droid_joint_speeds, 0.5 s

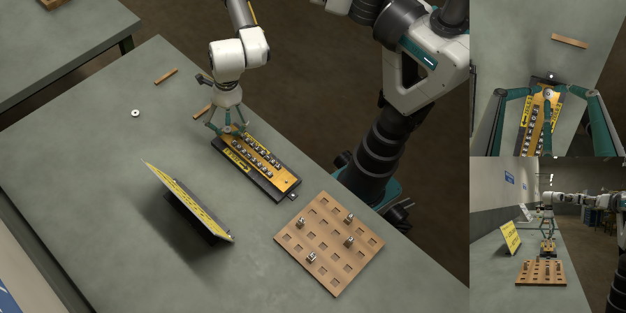R joints 99 59 -91 127 94 -91 -106, 490 -225 53, 0 0 -100, -100 9 0, 30, tips 0 -21 199, 18 11 199, -19 10 199. Torso joints 310. Base. Camera 878 383 1090, -29 -43 -85, -83 56 0

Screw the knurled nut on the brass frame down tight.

[0.00, 0.00, 0.00, 0.00, 0.00, 0.00, 0.00, 0.97, 0.000, 0.022, -0.006, -0.025, -0.014, -0.008, 0.024, -0.015, -0.008, 0.000, 0.000, 0.000, 0.000]
